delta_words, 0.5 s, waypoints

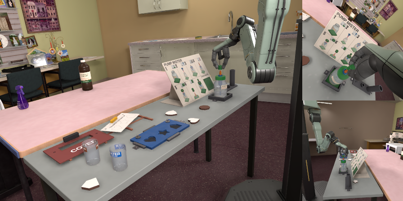R 386 260 1361, -2 100 1, -74 -2 67, 14, tips 20 40 148, 31 74 150, 8 73 150, -13 52 68. Base. Camera 458, -3 31 95, 100 9 0

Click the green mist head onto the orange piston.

R left 1 down 1 near 1 cw 29 close 14t501518494i498491497m500490496r500500500 B500500500
